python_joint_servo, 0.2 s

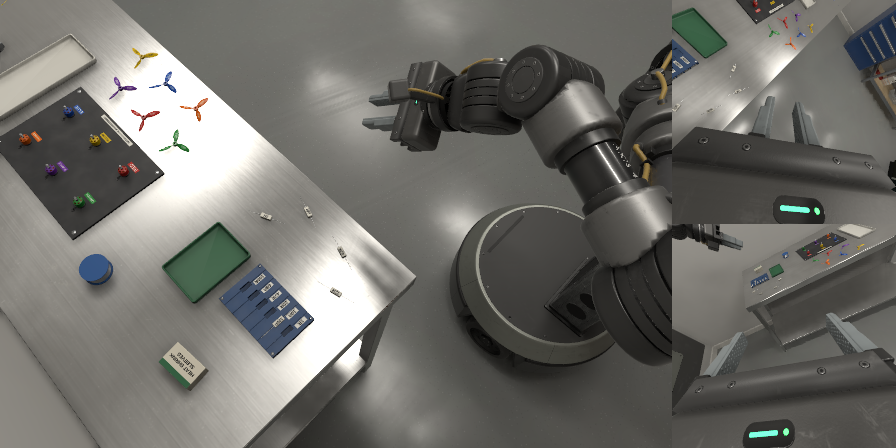R joints 73 37 -43 131 -61 3 -71, 435 -30 317, 12 91 -40, 98 -18 -12, 110. L joints 45 120 -27 144 -55 -8 -10, 376 515 307, 74 13 -66, 45 -83 33, 26. Torso joints 724. Camera 71 903 925, 31 -31 -90, -70 -72 1
right.servo_j([1.267, 0.651, -0.746, 2.292, -1.057, 0.054, -1.243])
right.gripper.move(0.110)
left.servo_j([0.792, 2.089, -0.467, 2.505, -0.954, -0.143, -0.177])
left.gripper.move(0.026)
torso.move(0.724)

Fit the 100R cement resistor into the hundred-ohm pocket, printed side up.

right.servo_j([1.267, 0.652, -0.745, 2.293, -1.057, 0.054, -1.243])
left.servo_j([0.747, 2.083, -0.565, 2.474, -1.010, -0.282, -0.127])
